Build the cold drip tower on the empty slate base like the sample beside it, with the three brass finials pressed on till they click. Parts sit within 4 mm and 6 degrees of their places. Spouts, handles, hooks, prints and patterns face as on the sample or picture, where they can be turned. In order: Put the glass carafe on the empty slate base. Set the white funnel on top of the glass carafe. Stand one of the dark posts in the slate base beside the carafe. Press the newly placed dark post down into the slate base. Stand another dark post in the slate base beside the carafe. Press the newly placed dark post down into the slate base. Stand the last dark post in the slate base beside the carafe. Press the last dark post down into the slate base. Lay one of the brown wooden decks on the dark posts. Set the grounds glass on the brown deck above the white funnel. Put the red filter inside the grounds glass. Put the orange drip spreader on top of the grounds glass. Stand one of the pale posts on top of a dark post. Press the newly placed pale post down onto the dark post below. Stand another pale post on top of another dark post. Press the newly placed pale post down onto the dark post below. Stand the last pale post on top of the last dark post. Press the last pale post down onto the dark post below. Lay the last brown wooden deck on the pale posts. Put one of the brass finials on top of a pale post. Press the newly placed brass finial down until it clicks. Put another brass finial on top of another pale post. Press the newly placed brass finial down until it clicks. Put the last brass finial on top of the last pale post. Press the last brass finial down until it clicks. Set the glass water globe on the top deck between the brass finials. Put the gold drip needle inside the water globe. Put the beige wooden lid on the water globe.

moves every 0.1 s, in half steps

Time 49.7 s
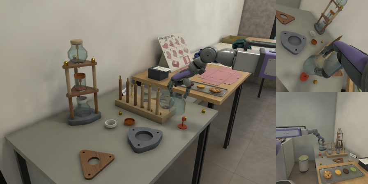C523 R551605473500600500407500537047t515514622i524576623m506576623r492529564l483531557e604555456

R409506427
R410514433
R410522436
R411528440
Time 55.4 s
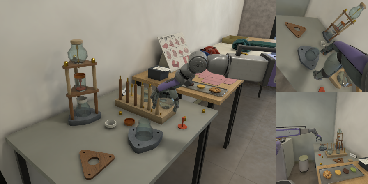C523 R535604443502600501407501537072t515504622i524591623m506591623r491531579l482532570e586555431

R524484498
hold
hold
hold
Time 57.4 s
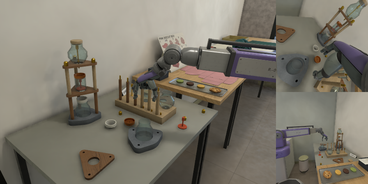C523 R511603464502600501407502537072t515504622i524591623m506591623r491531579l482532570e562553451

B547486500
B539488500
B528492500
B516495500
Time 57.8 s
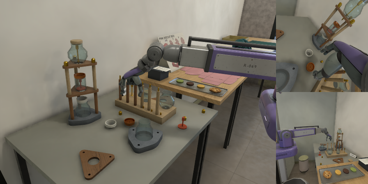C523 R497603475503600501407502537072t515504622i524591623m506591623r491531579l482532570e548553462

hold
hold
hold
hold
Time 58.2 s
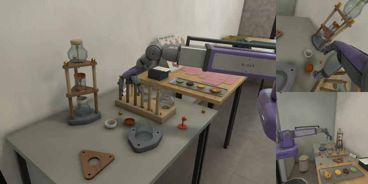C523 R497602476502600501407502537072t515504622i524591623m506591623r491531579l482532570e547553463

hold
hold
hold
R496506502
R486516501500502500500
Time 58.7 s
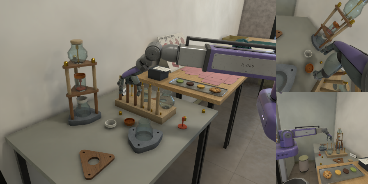C523 R496603476502600501407502537072t515504622i524591623m506591623r491531579l482532570e547554463

R473532502500506500500
R463540501499508501500
R462544503499508501500
R463544501500508503500
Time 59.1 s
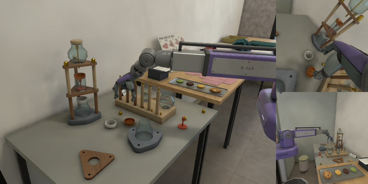C523 R490611476502600500409502542072t515504622i524591623m506591623r491531579l482532570e540560463

R459550503500510503500
R452562502500512503500
R446572502499512501500
R449574502499510501500
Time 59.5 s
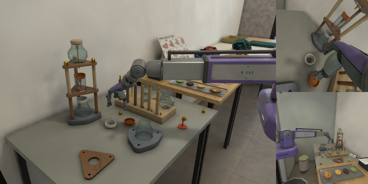C523 R480623477501600500412501548072t515504622i524591623m506591623r491531579l482532570e530571462

R460570502500508503500
R475558501500508503500
R487542499
R497528500
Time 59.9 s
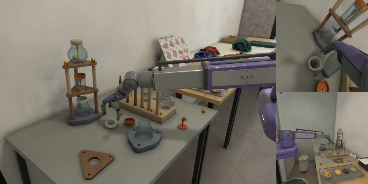C523 R473636477501600500415501553072t515504622i524591623m506591623r491531579l482532570e523582461

R501514501
hold
hold
R503496500
hold
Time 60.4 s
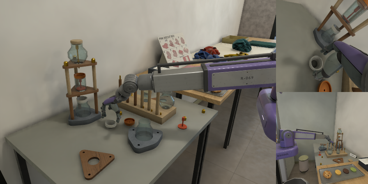C523 R473638477500600500415500553072t515504622i524591623m506591623r491531579l482532570e523583461

hold
hold
R501504501
R503512500
R503522500
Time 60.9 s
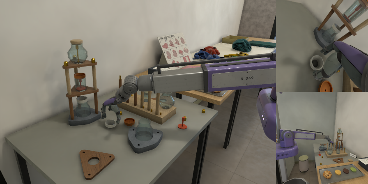C523 R473640477500600500415500553072t515504622i524591623m506591623r491531579l482532570e523584461

R503526500
R501524501
R501520501
hold
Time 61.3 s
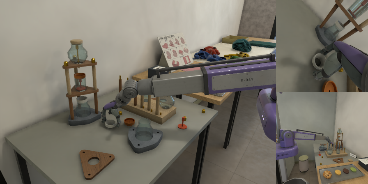C523 R473645476500600500415500553072t515504622i524591623m506591623r491531579l482532570e523589461

hold
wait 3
Rt500505500i500497501m500497500
Rt500506500i500495501m500495500
Rm500495500
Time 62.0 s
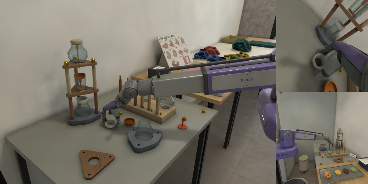C523 R473645477500600500415500553064t515509622i524587623m506588623r491531579l482532570e523589461

Rm500495500
Rm500495500
Rt500501500m500495500
Rt500502500i500505500m500495500
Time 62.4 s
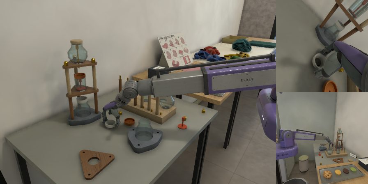C523 R473645477500600500415500553058t515511622i524586623m506581623r491531579l482532570e523589461

Rt500503500m500495500
Rt500503500m500495500
Rt500500499m500499500
Rt500504499i499498500m500497499r500500498
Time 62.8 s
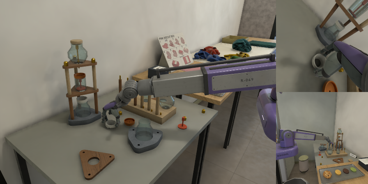C523 R473645477500600500415500553058t515512622i524590623m506579623r491531579l482532570e523589461

Rt500510499i499495501m500495499r500499496l501499497
Rl502499496
Rt500509499i500496501m500494499r500499496
R503492500m500493498r500499496l502500496
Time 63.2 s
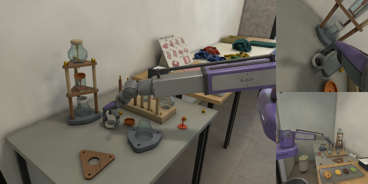C523 R473645476500600500415500553053t516515622i523585623m506579623r492530575l483531566e523589461

R503480500r500499496l501499496
R511464494m500492498r500499496l501499496
R524448486500502500500r500499496l501499496
R541434476500506500500r500499496
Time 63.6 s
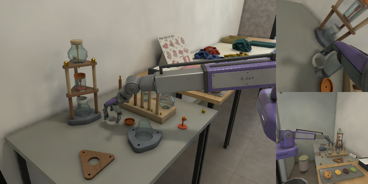C523 R476637474500600500416500554052t516515622i523584624m506579623r492529570l484530560e525584460

R552420467500510500500r500499496l500500498
R563416458500516500500r500499496
R569418452500520500500
R574426449500524500500r500500497l500501499
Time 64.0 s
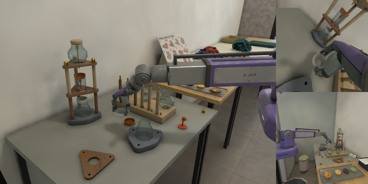C523 R488621466500600500422500563052t516515622i523584624m506579623r492528567l483530558e536571451

R581432444500524500500
R587448441499522499500
R591464440499518499500t499507499r500500497l501501500
R586486446500516497500
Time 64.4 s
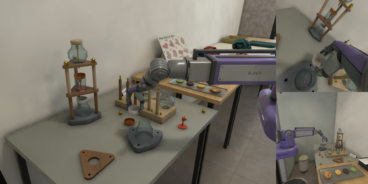C523 R505612454499600500432500573052t515515622i523584624m506579623r492528565l483531557e550562438

R573506453499516499500
R551522468499514499500
R528528485
R510520495501504499500
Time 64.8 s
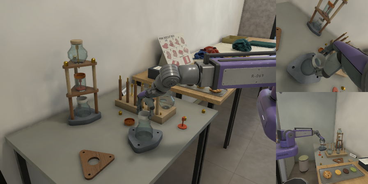C523 R514616448500600500438500578052t515515622i523584624m506579623r492528565l484531556e559564431

R503510500
hold
hold
R501498501
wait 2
R501508501
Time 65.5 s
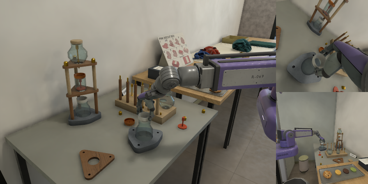C523 R514617448500600500438500579052t515515622i523584624m506579623r492528565l484531556e559566430

R501516501
R501520501
R501518501t500506499m500494499r500501499
R501512501t500502500m500498500r500500499l500500501
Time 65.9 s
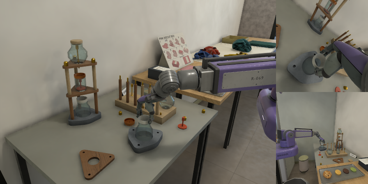C523 R514621448500600500438500579052t515514622i523584624m506579623r492528565l484531557e559569430

Rt500499500m500501500r500499500l499500500
Ri500501500r500499500l500500499
Rt500499500i500502500m500501500l501500500
Rt500499500m500501500l501500500
Rt500497500i500504500m500503500r500501500
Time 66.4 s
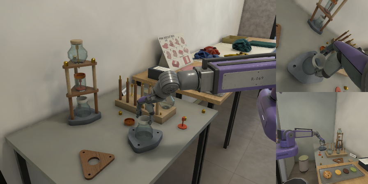C523 R514621448500600500438500579056t515512622i523586623m506582623r492527565l483531556e559569430

Rt500496500m500504500
Rt500495500i500504499m500506500r500500503l500500502
Rt500496500i500504499m500506500r499502506l499500508
Rm500504500r499502507l499500506
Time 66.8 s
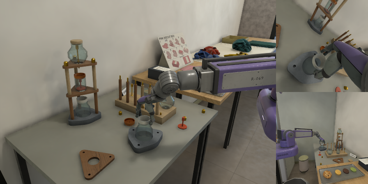C523 R514621448500600500438500579068t515507622i523591623m506588623r492529570l483531561e559569430

Ri500501500r499501505l499501509
Rr500500505l500501505
Ri500499500r500501503
Ri500498500r500501503l500501502
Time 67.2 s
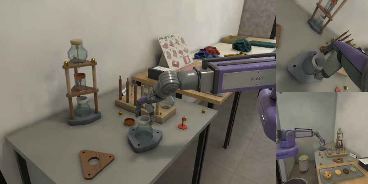C523 R514621448500600500438500579069t515506622i523591623m506589623r492530576l482532567e559569430

Rl500501502
Rr500501502l500501502
Rl500500503
R503494503
R503482503l500500501
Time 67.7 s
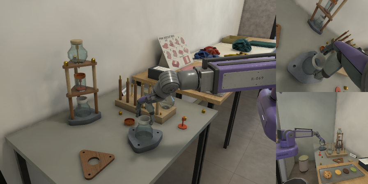C523 R514621448500600500438500579068t515506622i523589622m506589623r492531578l482532570e559569430

R498470509499502501500t500503500i500493501m500497500l500500501
R494460519499504501500t500507500i500489501m500493500
R487454537500510500500t500510500i500488500m500490500
R478448559500514500500t500509500i500491500m500489500
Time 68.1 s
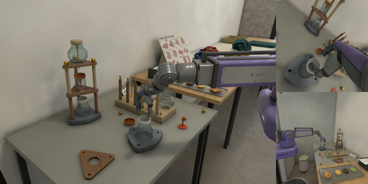C523 R512613453500600500442500581050t515514622i523577623m506581623r492531578l482532571e557563433

R473448579500518500500t500507500i500493500m500489500
R471448590500518500500t500505500i500494500
R473452595500518500500t500505500i500494500m500495500
R473456600500516500500t500506500m500496500
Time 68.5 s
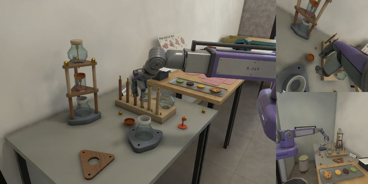C523 R506603471500600499452501588034t515521622i523570623m506571623r492531578l482532571e549555445

R474460604501516501500t500498500i500497500
R474464604501514501500t500504499i500496499m500495499r500499498l501500499
R474464604501514501500t500502500i500500499m500499500r500500499l501500500
R474466604501514499500t500502500i500501500m500499500
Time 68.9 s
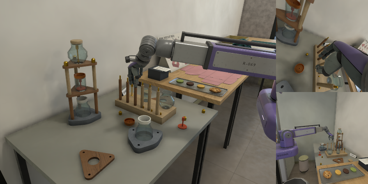C523 R501596491500600499461501592028t515524622i523567622m506567623r492531578l482532570e541549461

R474470604501516499500t501505499i500499500m500498499r500500498l500500499
R474472604501518501500t500502500i500501500m500501500r499500500l500500501
R476476606501520501500
R477484604501522501500r500500501
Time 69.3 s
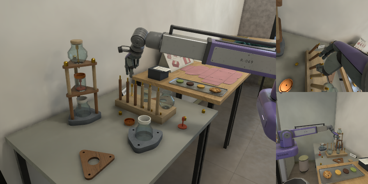C523 R496591513500600499474501596027t515526622i523568623m506568623r491531578l482532570e532544478

R478496591501522501500
R485510573501520501500
R492520547501514501500
R499524521
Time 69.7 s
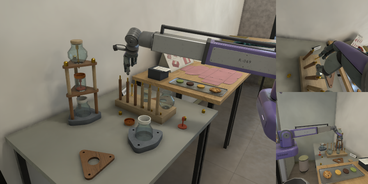C523 R493594526500600499485500599027t515526622i523568623m506568623r491531579l482532571e524545490

R500518506500502500500
R503508500
R503502500
hold
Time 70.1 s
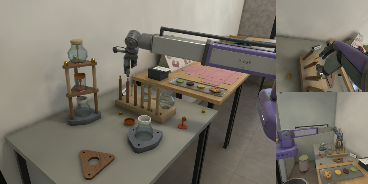C523 R493596526500600499486501599027t515526622i523568623m506568623r491531579l482532571e524547491

hold
hold
R503506500503500500500
R503518500
R503530500
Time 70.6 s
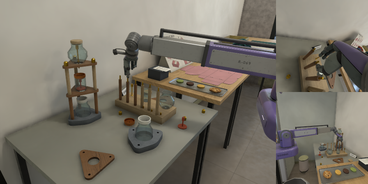C523 R493598526500600501486499599027t515526622i523568623m506568623r491531579l482532571e524549490

R503534500
R503538500
R503538500
R503532500
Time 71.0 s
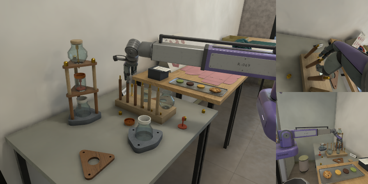C523 R493606526500600501486499599027t515526622i523568623m506568623r491531579l482532571e524556490

R503524500
R501512501
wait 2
R503498500
hold
Rt500504500i500499500m500497500
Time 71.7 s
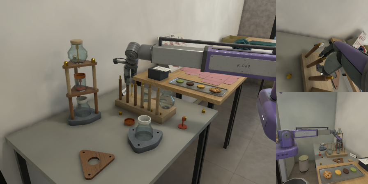C523 R493609526500600501486499599027t515526622i523568623m506568623r491531579l482532571e524559490

Rt500505500i500496500m500495500
Rt500505500i500492500m500495500
Rt500504500i500492500m500495500
Rt500504500i500497500m500495500
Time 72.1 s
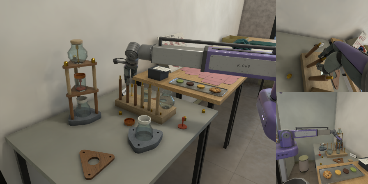C523 R493609526500600501486499599015t515532622i524561623m506562623r491531579l482532571e524559490

Rt500504500i500498500
Rt500503499m500499499r500500499
Rt500508497i499496499m500496498r500499496l501500497
Rt501510496i499495499m500495497l502499496
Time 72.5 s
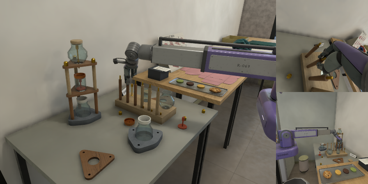C523 R493609526500600501486499599011t515534622i524560622m506560623r492531578l482532570e524559490

Rt501511496i499495499m500494498r500499496
Ri499494499r500499496l502499496
Rt501512496i499493498m499493497r500499496l501499496
R501490501t501511496i499494498r500499496l501499496
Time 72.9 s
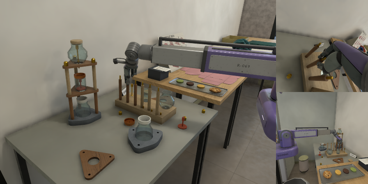C523 R493609526500600501486499599010t516535621i523559622m506560622r492530573l483530564e524559490

R501478501i499495499m500494498r500499496l501500496
R501464496i499495499r500499496l501500497
R502454489500496500500t501512496i499494499m500494498r500499496l501500497
R503450467500492500500t500511496r500499496
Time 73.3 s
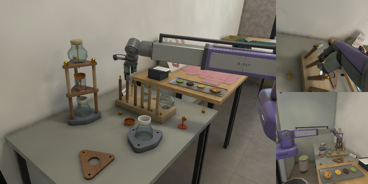C523 R493603525500600501485499599010t516535621i523559622m506560623r492529569l484530560e524554489

R505452442500490500500
R506458413500488500500t500509497i500496499m500495498r500500496l500501499
R511466396500488500500
R517472385499490501500t500508497i499497499l500501499
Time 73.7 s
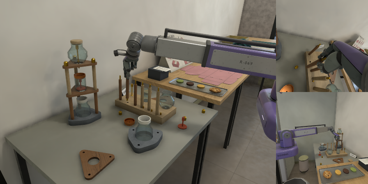C523 R493595510500600501477499597010t515535622i524559622m506559623r492528566l483530557e528547476

R519480382497492500500
R521486383499492499500t501509497i499496499r500501498
R522490382499494499500t501510497
R525496382497494500500
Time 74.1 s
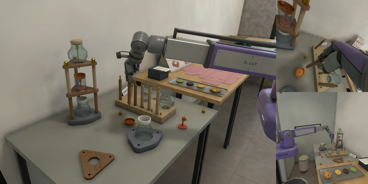C523 R497592486500600501472499596010t515534622i524559622m506559623r492529564l483531556e533545456

R528502384497496500500
R528512393
R523522410499498499500
R517528437499496499500
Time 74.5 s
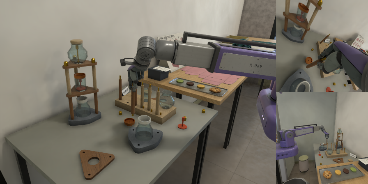C523 R502594464500600500470500595010t515535622i524559622m506559623r492529564l483531556e539547439

R511528467
R505522488t500509497
Rt500506498i500498499m500497498l500500501
R501502501l501500502
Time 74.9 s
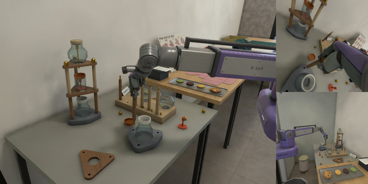C523 R503599460500600500469500595010t515535622i524559622m506560623r492529564l483531556e540551435

Rm500496498r499500500l501500503
Rt500510497i499495499m500494498
Rt501512496i498494499m500493498r499500499l500500501
Rr500500498
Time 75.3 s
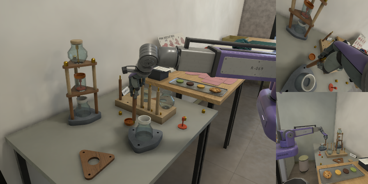C523 R503599460500600500469500595010t515535622i524559622m506560623r492529565l483531558e540551435

Rm499492497
Rt501510496i499495499m499494497l501500500
R501500501t500508497i500497499m500495498r500500498
R501506501t500507497m500496498
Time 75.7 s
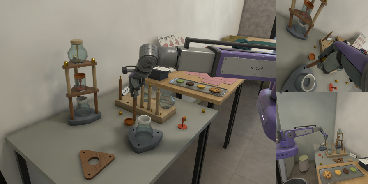C523 R503599460500600500469500595010t515535622i524559622m506559623r492529565l483531557e540551435

R501516501t500507498
R500528503i499498500
R500536503t500507498l501500501
R500532503m500497499r499501499l501500502
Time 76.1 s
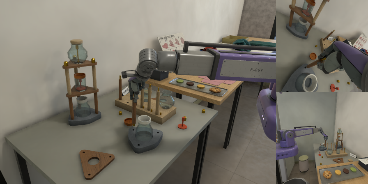C523 R502604460500600500469500595010t515534622i523559622m506559622r492529564l483531557e540555436

R503524503
R503516503
R501512501m500496498
R501510501
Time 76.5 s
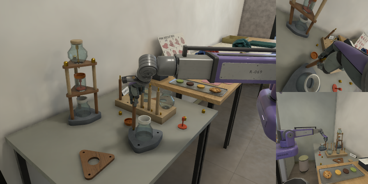C523 R502609460500600500469500595010t515534622i523559622m506560623r492529565l483531558e540559436

R501510501
Rt501508497i500497499r500500498l501500500
Rt501510496i499496499m500495498
Rt501512496i499494499m500494498
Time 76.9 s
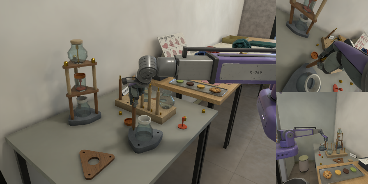C523 R502609460500600500469500595009t515535621i524559622m506559622r492529565l483531557e540559436

Rt502517494i498492498m500491497
hold
Rt502516494i499493498m500492497
Rt501514495i499494498m499493497
R500502500t501512496i499495499m499494498
R498500496t501511496i499496499m500495498
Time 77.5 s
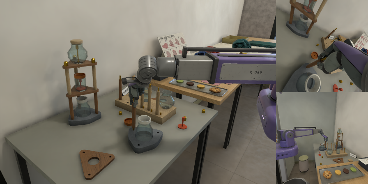C523 R502609460500600500469500595009t515535621i523558622m506559622r492529565l483531557e540559436

R498500496t501506498i500498499m500497499r500500499
R500500497t501500500i501500500m501500500r500500501l500500501
Rt500499500i500501500r499500500l499500500
Rm500501500r500500499l500500499
Ri499501500m500501500r500500499l501500500
